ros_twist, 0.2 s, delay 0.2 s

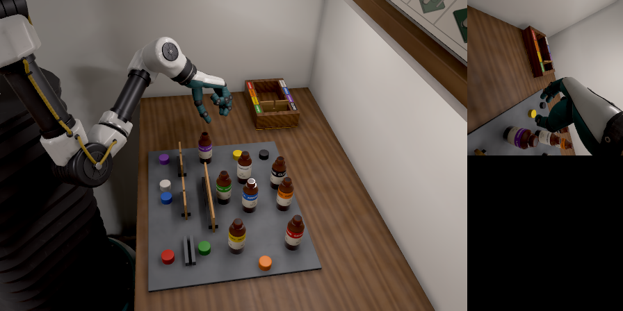R 376 -404 120, -12 -40 -91, 95 -32 2, 36, tips 15 21 124, 24 72 125, 6 72 125, -10 40 66, -21 39 59. Base. Camera -330 -868 735, 64 37 -67, 52 -85 3

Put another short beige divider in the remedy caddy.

twist: {linear: {x: -0.146, y: 0.049, z: 0.013}, angular: {x: -0.03, y: 0.05, z: -0.72}}
gripper: {position: 0.036}
thumb: {thumb_x: 0.000, thumb_y: 0.000, thumb_z: 0.000}
index: {index_x: 0.000, index_y: 0.000, index_z: 0.000}
middle: {middle_x: 0.000, middle_y: 0.000, middle_z: 0.000}
ring: {ring_x: 0.000, ring_y: 0.000, ring_z: 0.000}
little: {little_x: 0.000, little_y: 0.000, little_z: 0.000}
cmd_vel: {linear: {x: 0.000, y: 0.000}, angular: {z: 0.00}}
